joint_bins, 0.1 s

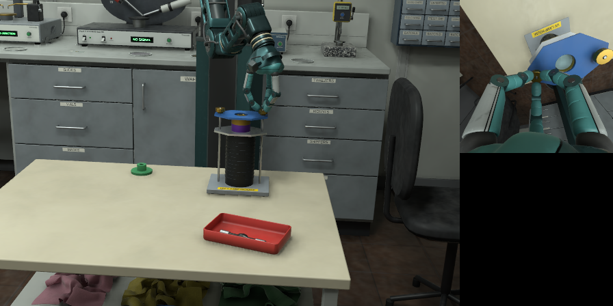R joints -47 29 92 11 -83 165, 410 381 241, 0 0 -100, -44 -90 1, 15, tips 0 -15 152, 14 8 152, -14 8 153. Torso joints 725. Base. Camera 1868 1030 602, -85 -43 -30, -46 89 3

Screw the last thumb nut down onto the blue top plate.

128 128 128 128 128 128 25 128 128 128 128 128 128 128 128 128 128 128 128 128
